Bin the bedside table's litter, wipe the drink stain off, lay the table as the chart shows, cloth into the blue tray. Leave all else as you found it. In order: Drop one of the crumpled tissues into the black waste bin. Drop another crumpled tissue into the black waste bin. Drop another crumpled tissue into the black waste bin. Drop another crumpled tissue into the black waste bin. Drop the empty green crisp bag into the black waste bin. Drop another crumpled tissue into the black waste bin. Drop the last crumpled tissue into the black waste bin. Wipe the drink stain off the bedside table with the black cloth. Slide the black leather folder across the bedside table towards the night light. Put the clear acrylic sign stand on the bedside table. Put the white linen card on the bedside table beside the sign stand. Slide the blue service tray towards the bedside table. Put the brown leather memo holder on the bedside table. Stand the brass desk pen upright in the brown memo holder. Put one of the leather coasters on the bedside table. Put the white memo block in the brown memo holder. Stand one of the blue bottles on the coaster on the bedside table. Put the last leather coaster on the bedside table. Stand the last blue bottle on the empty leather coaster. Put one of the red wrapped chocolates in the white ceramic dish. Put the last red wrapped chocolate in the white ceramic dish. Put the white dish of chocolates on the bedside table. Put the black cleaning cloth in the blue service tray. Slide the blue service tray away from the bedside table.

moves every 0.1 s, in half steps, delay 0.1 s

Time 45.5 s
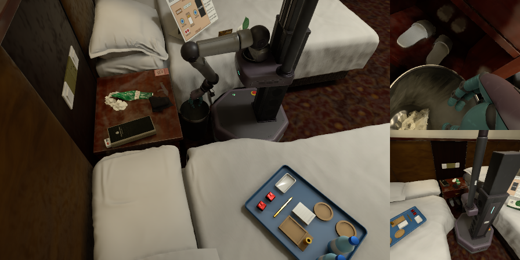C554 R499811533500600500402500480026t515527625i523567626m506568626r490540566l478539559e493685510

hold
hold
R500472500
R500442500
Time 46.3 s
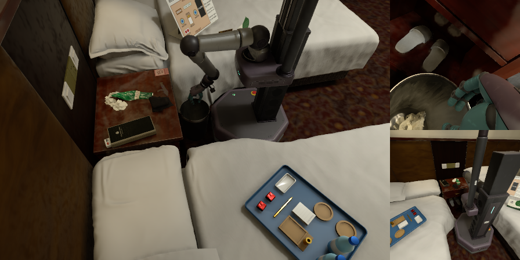C554 R499799533500600500402500480026t515527625i523567626m506568626r490540566l478539559e492674508

R500360500e533350488
R496360497e547344487
R489360494e565336490
R481362490t500495500i500505500m500504500e585332492
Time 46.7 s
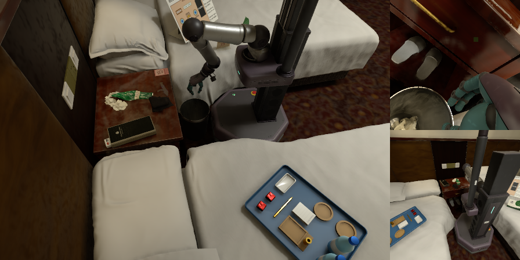C554 R498775533500600500402500480026t515527625i523567626m506568626r490540566l478539559e497650506

R467368481500498498500t500483500i500517500m500516500e605332494
R456372475t500472500i500528500m500527500e620342499
R439382466500496500500t500475499i500524499m500524499e625358506
R426390461500496500500m500514499e622382513
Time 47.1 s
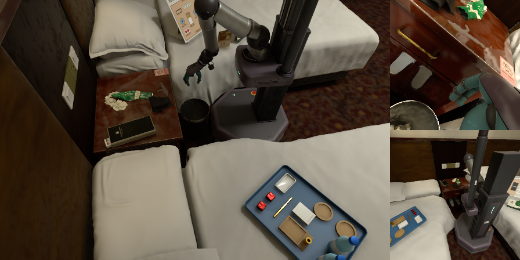C554 R495756531500600500402500479047t515516625i523578626m506578626r490540566l478539559e513622504

R413402455500494500500e604410520
R404412449500494500500e583434522
R396426446500494500500e554458525
R391436442500494500500e530476524
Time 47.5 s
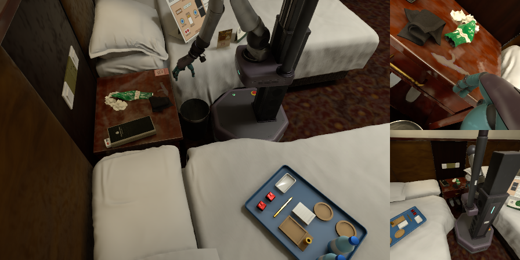C554 R480737523501600500403501476086t515496624i523597625m506597625r490540566l478539559e531605507

R385444439500494502500
R384450437500494502500
R384456437
R382464437
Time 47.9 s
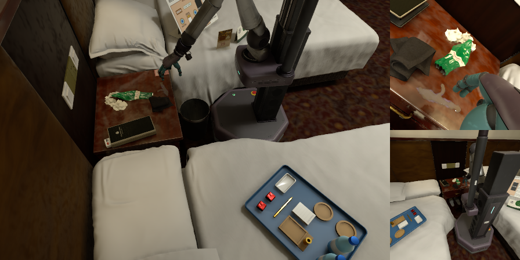C554 R462727513501600500404501473086t515496624i523598625m506597625r490540566l478539559e534602511

R380470434500498500500
R381478432
R380484434
R380490434
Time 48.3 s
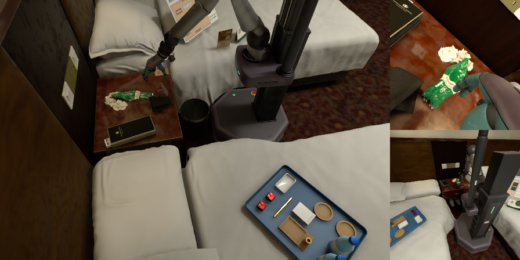C554 R442722502501600500404501471086t515496624i523598625m506597625r490540566l478539559e528607505

R378498434500502502500
R378504434
R378508434500502502500
R380510434500504502500
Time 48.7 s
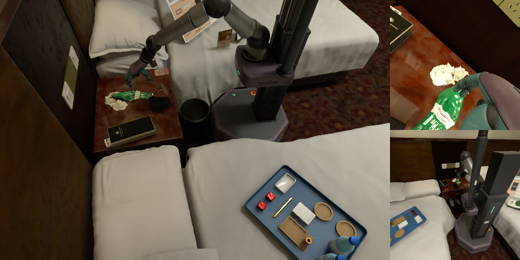C554 R421721491501600500404501471086t515496624i523598625m506597625r490540566l478539559e520621491

R382512435
R390512438
R408510450498502502500
R430506462
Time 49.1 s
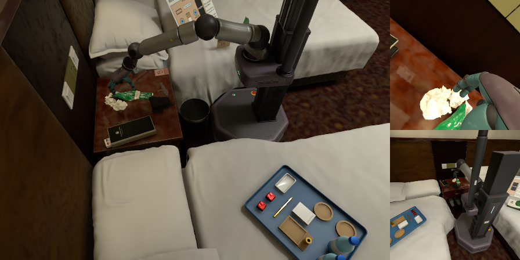C554 R401723480501600501404501473086t515496624i523598625m506597625r490540566l478539559e509641485

R459502478
hold
hold
hold
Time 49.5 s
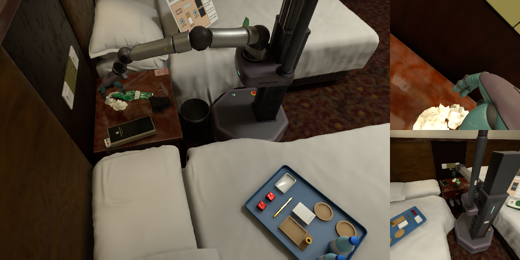C554 R392725475501600500404501473086t515496624i523598625m506597625r490540566l478539559e504652486

hold
hold
hold
hold
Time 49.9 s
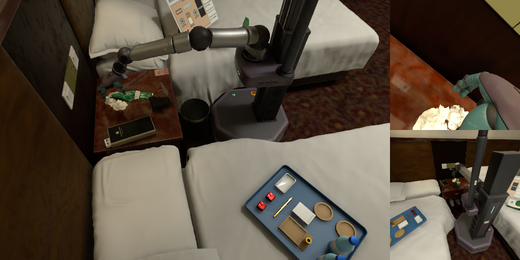C554 R392725475500600500404500474086t515496624i523598625m506597625r490540566l478539559e504652486

hold
R502496502
hold
hold
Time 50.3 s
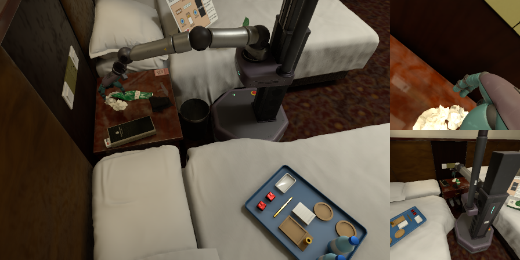C554 R392725475500600500404500474086t515496624i523598625m506597625r490540566l478539559e504652486

R502498502
hold
R502502502
R503524505
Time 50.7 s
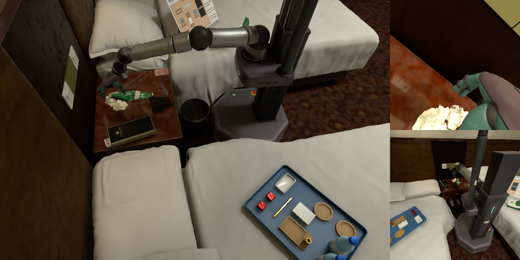C554 R392724475500600500404500474086t515496624i523598625m506597625r490540566l478539559e504652486

R504550509502500500500t500507500i500493500m500495500e491520504
R504578511e487534506
R504592511t500506500i500494500m500495500e485544505
R504586509t500504500e485544505
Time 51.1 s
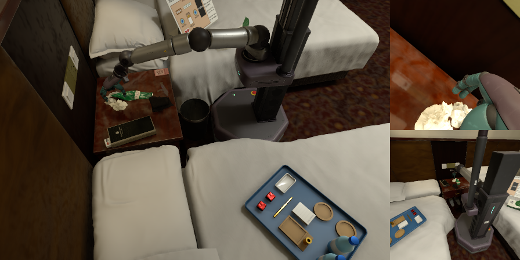C554 R392731476500600500404500473077t515501624i523592625m506593625r490540566l478539559e503654487

R503568505t500501500m500498500
R502540502
R502520500
hold
